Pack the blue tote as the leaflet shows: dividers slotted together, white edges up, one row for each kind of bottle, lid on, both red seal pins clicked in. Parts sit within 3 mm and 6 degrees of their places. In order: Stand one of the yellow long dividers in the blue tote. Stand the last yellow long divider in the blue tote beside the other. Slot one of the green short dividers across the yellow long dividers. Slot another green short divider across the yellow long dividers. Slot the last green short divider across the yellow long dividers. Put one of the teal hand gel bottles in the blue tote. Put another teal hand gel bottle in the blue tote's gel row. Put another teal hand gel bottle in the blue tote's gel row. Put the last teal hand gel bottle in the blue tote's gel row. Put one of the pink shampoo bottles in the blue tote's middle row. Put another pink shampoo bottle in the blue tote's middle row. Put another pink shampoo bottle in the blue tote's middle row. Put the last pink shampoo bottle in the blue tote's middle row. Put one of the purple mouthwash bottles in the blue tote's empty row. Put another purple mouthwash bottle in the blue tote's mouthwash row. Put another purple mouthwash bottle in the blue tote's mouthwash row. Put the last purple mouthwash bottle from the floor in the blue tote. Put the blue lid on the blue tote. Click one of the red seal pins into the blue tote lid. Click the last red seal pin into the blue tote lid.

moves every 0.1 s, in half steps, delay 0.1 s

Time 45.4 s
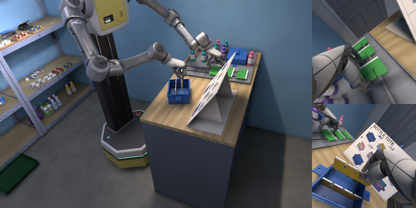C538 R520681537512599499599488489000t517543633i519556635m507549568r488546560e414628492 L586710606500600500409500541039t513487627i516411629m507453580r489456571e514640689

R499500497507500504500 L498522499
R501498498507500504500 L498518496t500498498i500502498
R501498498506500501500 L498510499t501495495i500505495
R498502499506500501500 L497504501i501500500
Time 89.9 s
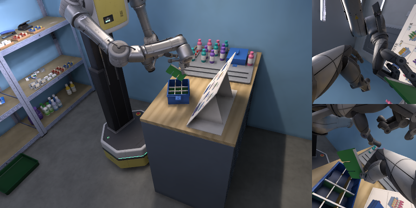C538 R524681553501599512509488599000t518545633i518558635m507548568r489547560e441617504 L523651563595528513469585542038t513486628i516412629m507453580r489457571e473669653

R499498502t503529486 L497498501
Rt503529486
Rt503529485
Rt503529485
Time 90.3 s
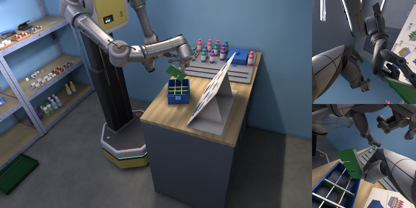C538 R524681553501599512509488599000t518545633i518558635m507548568r489547560e441617505 L523651563595528513469585542038t513486628i516412629m507453580r489457571e473669653

Rt503529485
Rt503529485 Le509498496
Rt503529486 L502500501
Rt503529486 L511504504498502503500e518496505
Rt503529486 L523512508495506509500e528494516
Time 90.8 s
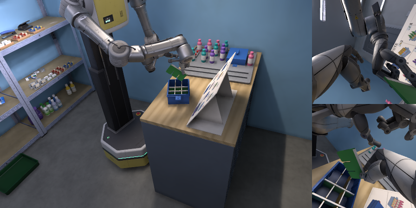C538 R524681553501599512509488599000t518545633i518558635m507548568r489547560e441617504 L525652563595529513468585541038t513486628i516412629m507453580r489457571e475668654

Rt503529485 L534518513493510512500e541490526
Rt503529485 L545524519491512516500e555484534
Rt503529485i506471484 L556528523490512522500e567476541
Rt503529486 L566532529489512528500e576466548
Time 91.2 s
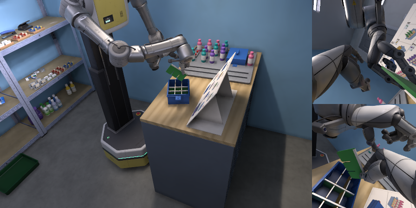C538 R524681553501599512509488599000t518545633i518558635m507548568r489547560e441617504 L534658566591541503461584539038t513486628i516412629m507453580r489457571e486665661

Rt503529486 L572534535488512532500e582456554
Rt503529486 L574534540489510535500e588446560
Rt503529485 L575534550489506540500e591434562
Rt503529485 L577532558488502541500e591420566
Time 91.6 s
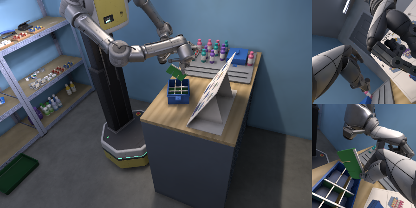C538 R524681553501599512509488599000t518545633i518557635m507548568r489547560e441617504 L551667574577563492443574535038t513486628i516412629m507453580r489457571e505653675

Rt503529485 L574528568489498544500e588408567
Rt503529486 L570522579491492548500e584396567
Rt503529486 L564518590493484549500e574388563
Rt503529486 L554510598494478547500e565380560
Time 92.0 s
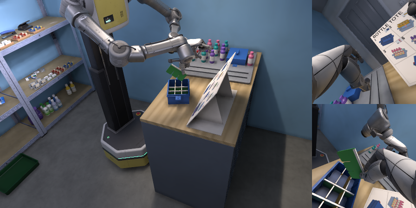C538 R524681553501599512509488599000t518545633i518558635m507548568r489547560e441617504 L566674591552585490419553526038t513486628i516412629m507453580r489457572e522631690

Rt503529485 L545502606496472544500e553376556
Rt503529485 L537494613498466543500e542374552
Rt503529485 L527486614499462538500e530378545
Rt503529486 L516482613499460534500e518384540
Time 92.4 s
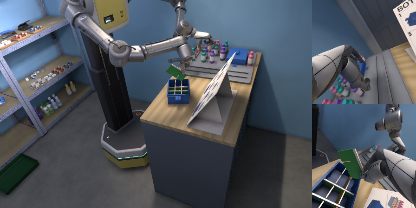C538 R524681553501599512509488599000t518545633i518558635m507548568r489547560e441617504 L574674615525597495403525503038t513486628i516412629m507453580r489457572e531604702

Rt503529486 L507476608499458530500e511390534
Rt503529486 L500474601501460526500e503400527
Rt503529485 L493472588501462522500e498416520
Rt503529485 L489474575502466517500e497430514
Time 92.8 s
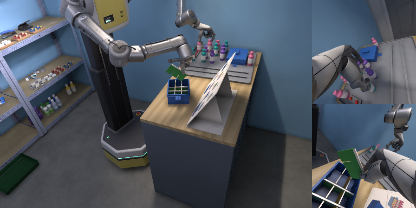C538 R524681553501599512509488599000t518545633i518557635m507548568r489547560e441617504 L574670637507600498404507474038t513486628i516412629m507453580r489457571e531582710

Rt503529485 L490478561502472513500e496448511
Rt503529485 L490482545502480508500e496462511
Rt503529486 L491488527501488505500
Rt503529486 L494494510
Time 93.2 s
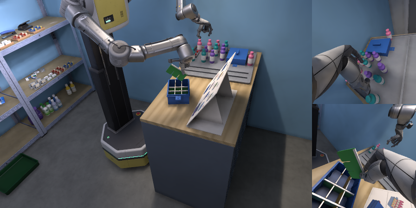C538 R524681553501599512509488599000t518545633i518558635m507548568r489547560e441617504 L572666647501600499409500458038t513486628i516412629m507453580r489457571e529572713

Rt503529486
Rt503529485 L498498499502500501500
Rt503529485
Rt503529485
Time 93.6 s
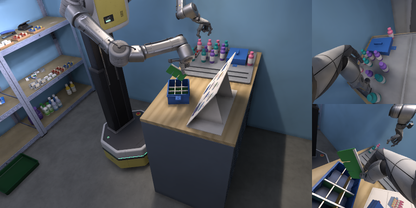C538 R524681553501599512509488599000t518545633i518557635m507548568r489547560e441617504 L572666648500600500409500458038t513486628i516412629m507453580r489457571e529572713

R496498500500500496500t503529486
R495496501501500491500t503529486
R495498501498500487500t503529486
R493498500496498486500t503529485
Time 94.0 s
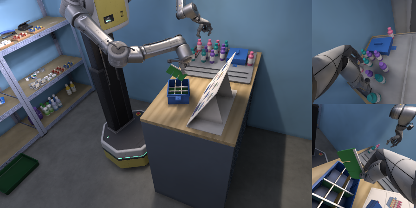C538 R524681553506599511508488599000t518545633i518557635m507548568r489547560e439618503 L572666648500600500409500458038t513486628i516412629m507453580r489457571e529572712

R493500500499498486500t503529485
R495498501499498486500t503529485
R496498500497498485500t503529486
R494498499497498485500t503529486
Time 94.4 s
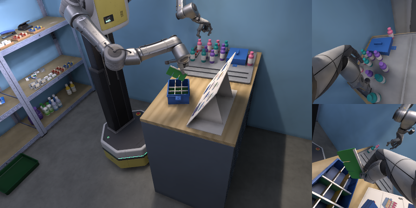C538 R524681553517598510506489599000t518545633i518558635m507548568r489547560e434620500 L572666648500600500409500458038t513486628i516412629m507453580r489457571e529572712

R493500500499498486500t503529486
R493498500499498486500t503529485i506470483
R493498500499498486500t503529485
R495500501499500486500t503529485
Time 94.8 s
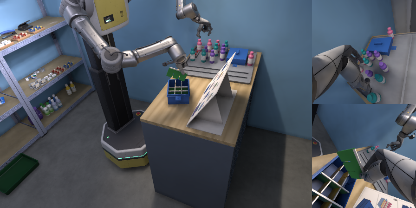C538 R524681553527596509503490599000t518545633i518557635m507548568r489547560e430623498 L572666648500600500409500458038t513486628i516412629m507453580r489457571e529572712

R495500501497500485500t503529485
R495498501497498485500t503529485
R494500499499498486500t503529486
R494500499499498486500t503529486
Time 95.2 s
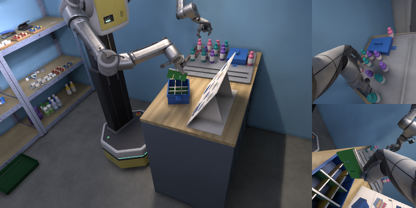C538 R524681553537593508501491600000t518545633i518558635m507548568r489547560e425625497 L572666648500600500409500458038t513486628i516412629m507453580r489457571e529572712

R493498500497498485500t503529486
R495498501497498485500t503529485
R495500501499498486500t503529485
R495500501499498486500t503529485
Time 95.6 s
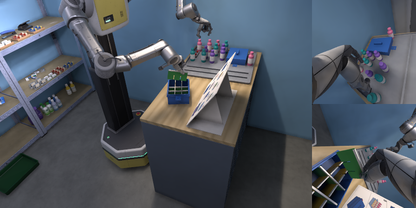C538 R523681553547588507499493600000t518545633i518557635m507548568r489547560e421628496 L572666648500600500409500458038t513486628i516412629m507453580r489457571e529572712

R495500501497498485500t503529485
R493500500497498485500t503529486
R494500499499500486500t503529486
R494500499498500487500t503529486
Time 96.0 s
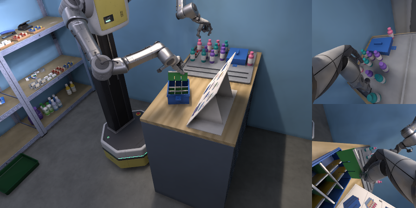C538 R523682553556583506497494600000t518545633i518557635m507548568r489547560e417631495 L572666648500600500409500458038t513486628i516412629m507453580r489457571e529572712

R496498500498498492500t503529485
Rt504529485
R497498501501500498500t504529485
Rt504529485
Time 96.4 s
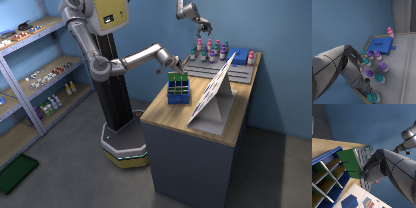C538 R523682553559580506496495600000t518545633i518557635m507548568r489547560e415631495 L572666648500600500409500458038t513486628i516412629m507453580r489457571e529572712

R497498501t504529486
Rt503529486 Lt500501501i500499501
Rt504529486 Lt499506504i500492504
Rt504529486 Lt497514506i500484506
Rt504529485 Lt496520505i500480504
Rt504529485 Lt497517502i501489502
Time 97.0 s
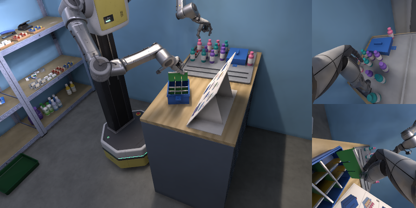C538 R523682553559580506496495600000t518545633i518557635m507548568r489547560e415631495 L572666648500600500409500458055t511496633i516399635m507453580r489457571e529572712

Rt504529485 Li501493499
Rt504529486 Lt500503499
Rt504529486
Rt504529486 Lt500499500i499500500
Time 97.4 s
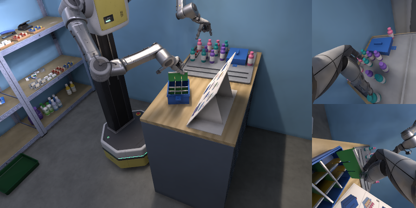C538 R523682553559580506496495600000t518545633i518557635m507548568r489547560e415631495 L572666648500600500409500458072t509509633i517390635m507453580r489457571e529572712

R498500499t504529486 L496500500t501495501i500503501
R498502499501502498500t504529485 L496504500t502491501i500507501
R498506499501504498500t504529485 L497508501t502490500i500510500
R497512498t504529485 L497510501t502490500i500510500
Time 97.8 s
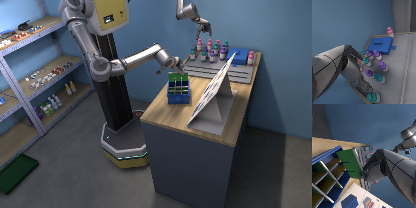C538 R523683553560580506498495600000t518545633i518557635m507548568r489547560e415632496 L572668648500600500409500458059t510501634i516398636m507453580r489457571e530573712

R497518498t504529486 L496514500t502490500i500508499
R497518501t504529486 L496516500t502490500i500509500
R497518501t504529486 L498518499t502489500i500510500
R496520500t504529486 L498518499t502490500i500511500
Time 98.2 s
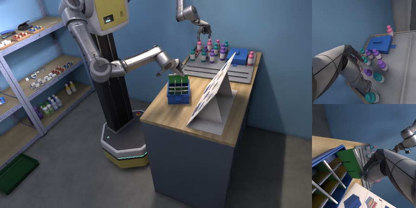C538 R523687553560580505498495600000t518545633i518557635m507548568r489547560e415634497 L572671648500600500409500458041t512488634i516409636m507453580r489457571e530576712

R496522500t504529486 L496516500t502490500i500511500
R497520501t504529485 L496516500t502491500i500511500
R497520501t504529485 L497518501t501493500i500505500
R497522501t504529485 L497518501t501493500i500505500
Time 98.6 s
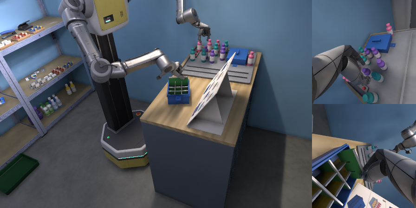C538 R523692553560580505498495600000t518545633i518557635m507548568r489547560e414636499 L572676648499600500409500458024t514477634i516422636m507453580r489457571e530579711

R497522501t504529486 L497516501t499500500i500506499
R497520498t504529486 L496516500t501489497i502518496m500500498r500500498
R497516498t504529486 L496516500t500500501i500502500m499500500r499500500
Rt504529486 L498516499t500499500i499500500m500500501r499500500
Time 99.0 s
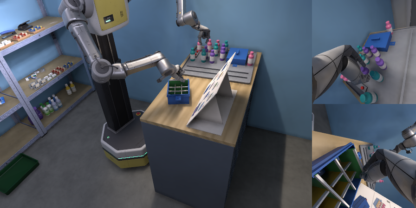C538 R523697553560580505498495600000t518545633i518557635m507548568r489547560e414637500 L572680648499600500409500458010t515470633i518434634m507453579r489457570e530583711

Rt504529486 L498516499t500490498i500507498m500500499r500500499
Rt504529486 L497514498t500501500i499497501m500500501r501500500
Rt504529486 L496512500t500502501
Rt504529486 L497512501m500500501r500500501
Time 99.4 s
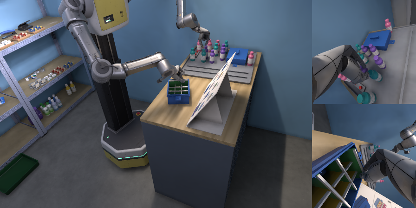C538 R523697553560580505498495600000t518545633i518557635m507548568r489547560e414637501 L572683647500600500409500458013t515470634i516430635m507453580r490457571e530586710

Rt504529486 L497512501
Rt504529486 L497510501
R497498501t504529486 L496506500
Rt504529486 L496506500e504506493
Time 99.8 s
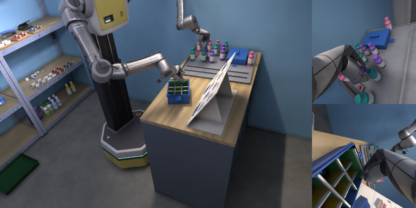C538 R523697553560580505498495600000t518545633i518557635m507548568r489547560e415637501 L572686648500600500409500458017t515472634i516427636m507453580r489457571e530588710

Rt504529486 Le504504493
Rt504529486 L498500499
Rt504529486
Rt504529486
Rt504529486
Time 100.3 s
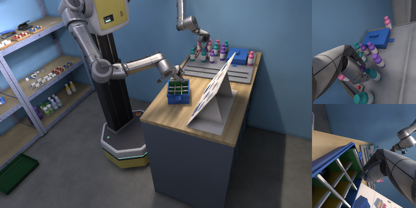C538 R523697553560580505498495600000t518545633i518557635m507548568r489547560e415637501 L572687648500600500409500458017t515472634i516427636m507453580r489457571e531588709

R497498501501500503500t503522490i504477488
R498498499501500510500t502517493i503481491
R500500500503500515500t502513495i502485493
R500502500502500517500t502510497i501487495
R500502500502500517500t502509497i501489495
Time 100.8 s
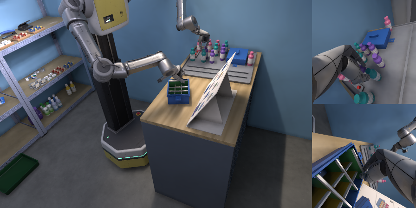C538 R524697553553584506499493600000t518544634i518558635m507548568r489547560e419635501 L572687648500600500409500458017t515472634i516427636m507453580r489457571e531588709

R500500500501500519500t502508498i502491497
R500500500501500519500t502507498i501492497
R500500500502500520500t502506498i501493497
R502500501502500520500t502506498
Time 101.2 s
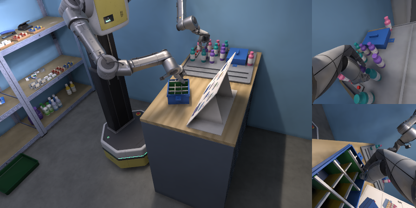C538 R524698553541591507500492600000t517543634i518558635m507548568r489547560e425632502 L572687647500600500409500458017t515472634i516427636m507453580r489457571e531588709

R502500501502500520500t502506498i501494498
R502500501501500522500t502505498
R501502498501500522500t502505498
R503502499501500519500t502505498m500500501
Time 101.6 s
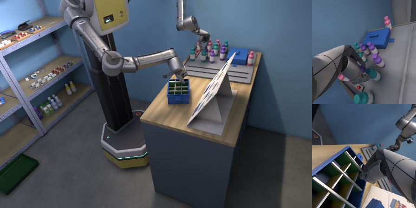C538 R524699553527596509501491600000t517543634i518558635m507548568r489547560e432629506 L572687647500600500409500458017t515472634i516427636m507453580r489457571e531588709

R501502498502500517500t502506499
R500502500502500517500t502505499r500499501
R500504500500500516500t502505499
R500506500501500514500
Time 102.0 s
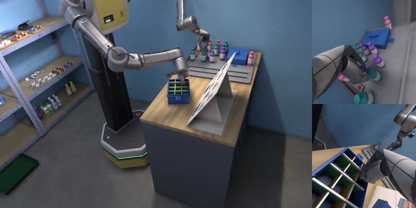C538 R524701553514599510502489599000t517543634i518558635m507548569r489546561e439626510 L572687648500600500409500458017t515472634i516427636m507453580r489457571e531588709

R500504500501500514500
R500504500501500514500
R500504500502500513500t502505498i501495498
R498502499499500509500t501502499i500498499
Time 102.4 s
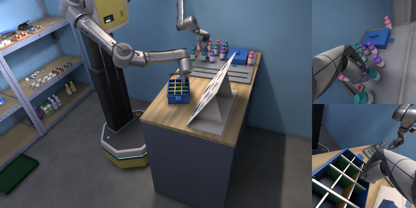C538 R524702553503599511503489599000t517543634i518558635m507548569r489546561e445624516 L572687648500600500409500458017t515472634i516427636m507453580r489457571e531588709

Rt500499500i500501500
R497498501500500500500
Rt500499500
Rt500499500i500501500
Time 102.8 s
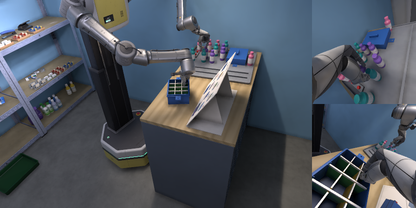C538 R524703553500599512504488599000t517542634i518560635m507548569r489546561e446624517 L572687648500600500409500458017t515472634i516427636m507453580r489457571e531588709

Rt500498500i500502500
Rt499496500i499505500
Rt499496500i499504500m500500501r500500501
Rm500501504r500498505
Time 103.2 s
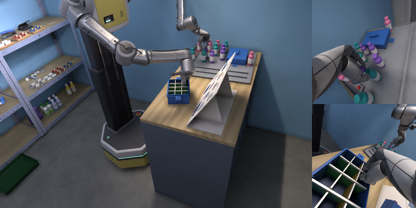C538 R525703553500599512504488599001t517538634i517563635m507548569r489546562e446624517 L572687648500600500409500458017t515472634i516427636m507453580r489457571e531588709

Rt500498500m500499507r500498507
Ri500501500m500500505r500498507
Rm500501504r500500505
Rm500500502r500500503
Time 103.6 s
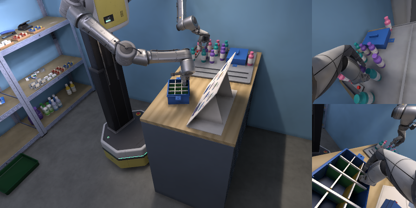C538 R525703553500599512504488599004t516536634i517565635m507548575r489543570e446624517 L572687647500600500409500458017t515472634i516427636m507453580r489457571e531588709

Rm499500502
R496482500m499500502
R496458500m500500502e500480477
R488440489500504500500
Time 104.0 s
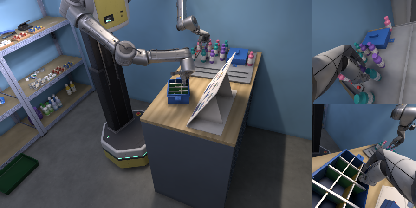C538 R524699553500599511504489599004t516536634i517565635m506548578r489544571e445622514 L572687648500600500409500458017t515472634i516427636m507453580r489457571e531588709

R472432472499512502500m500499501
R453446450499522502500m500499501
R436468431499526502500m500499501
R426482420499528502500e405496420 L496496500501500498500
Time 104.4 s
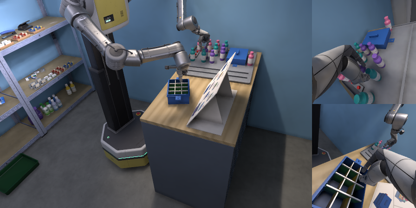C538 R516688543501600509517491598004t516536634i517565635m507547580r489544571e431620497 L572687647500600500409500458017t515472634i516427636m507453580r489457571e531588709

R423488417499530502500e403494428
R423490417499528502500e401492439
R425490418499528502500e405490448
R427490419498528503500
